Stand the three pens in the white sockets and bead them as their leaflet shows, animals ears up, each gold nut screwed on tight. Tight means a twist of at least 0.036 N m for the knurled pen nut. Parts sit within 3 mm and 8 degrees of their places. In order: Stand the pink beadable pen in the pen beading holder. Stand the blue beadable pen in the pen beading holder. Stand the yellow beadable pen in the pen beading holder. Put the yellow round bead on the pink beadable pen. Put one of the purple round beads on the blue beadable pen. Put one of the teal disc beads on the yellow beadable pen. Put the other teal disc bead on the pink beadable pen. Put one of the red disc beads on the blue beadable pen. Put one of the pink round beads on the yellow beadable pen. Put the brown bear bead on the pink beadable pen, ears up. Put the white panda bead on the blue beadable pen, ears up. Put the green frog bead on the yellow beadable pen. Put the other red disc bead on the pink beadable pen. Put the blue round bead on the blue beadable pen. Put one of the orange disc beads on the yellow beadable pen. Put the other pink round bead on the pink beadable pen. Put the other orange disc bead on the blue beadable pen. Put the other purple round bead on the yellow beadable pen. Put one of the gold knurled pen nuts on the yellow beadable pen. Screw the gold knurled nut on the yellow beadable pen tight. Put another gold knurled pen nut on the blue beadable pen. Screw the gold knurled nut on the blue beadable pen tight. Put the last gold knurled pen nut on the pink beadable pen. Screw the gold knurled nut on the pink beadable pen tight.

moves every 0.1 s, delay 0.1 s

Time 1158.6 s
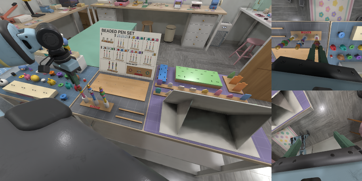C548 R636542230500600501587500450110e618504157 L428590342500600500412500548012e369537292 E530548

hold
hold
L500500500500500500513
hold
hold
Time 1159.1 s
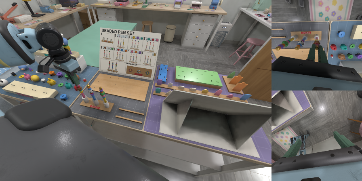C548 R636542230500600501587500450110e618504157 L428590342500600500413500548014e369537292 E530548

hold
L500497500
L500491500
L501481503
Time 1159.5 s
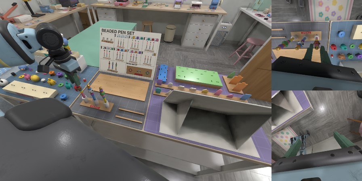C548 R636542230500600501587500450110e618504157 L428589342500600500413500549024e369537292 E530548

L502471508
L503465515500500500526
L505465521e517514525
L505471520e519512525
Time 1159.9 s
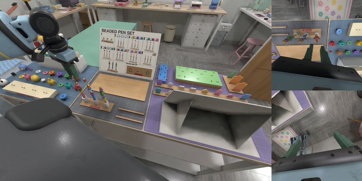C548 R636542230500600501587500450110e618504157 L429578345501600500413501548030e371540296 E530548

L504481514e515507518
L502490508e509505510
Le503500504
hold
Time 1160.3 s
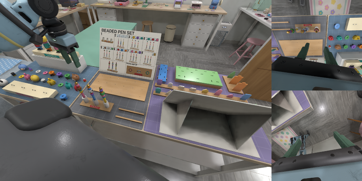C548 R636542230500600501587500450110e618504157 L431569351501600500413501549050e377544304 E530548

hold
hold
hold
hold
